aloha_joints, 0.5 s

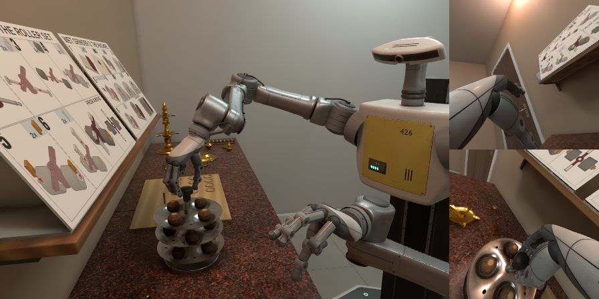R joints 100 64 -93 105 74 -57 63, 731 -206 217, -1 -1 -100, 99 13 -1, 38, tips 14 24 134, 26 78 136, 7 78 135, -10 43 72. L joints 41 47 -47 115 -33 -71 94, 722 213 237, 89 2 -46, -44 -23 -87, 104, tips 9 10 133, 25 -111 135, 7 -113 136, -11 -44 71. Torso joints 578. Base. Camera 1027 575 558, -46 -85 -27, -87 49 -5
[0.718, 0.821, -0.828, 2.005, -0.580, -1.245, 1.637, 1.00, 0.009, 0.010, 0.133, 0.025, -0.111, 0.135, 0.007, -0.113, 0.136, -0.011, -0.044, 0.071, 1.744, 1.123, -1.627, 1.832, 1.286, -0.998, 1.092, 0.37, 0.014, 0.024, 0.134, 0.026, 0.078, 0.136, 0.007, 0.078, 0.135, -0.010, 0.043, 0.072, 0.578, 0.000, 0.000, 0.000]

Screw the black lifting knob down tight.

[0.718, 0.821, -0.828, 2.005, -0.581, -1.246, 1.636, 1.00, 0.009, 0.010, 0.133, 0.026, -0.113, 0.135, 0.006, -0.113, 0.136, -0.011, -0.044, 0.071, 1.620, 1.112, -1.392, 1.571, 1.931, -0.930, -0.187, 0.28, 0.015, 0.028, 0.134, 0.026, 0.073, 0.136, 0.007, 0.073, 0.135, -0.010, 0.043, 0.072, 0.578, 0.000, 0.000, 0.000]
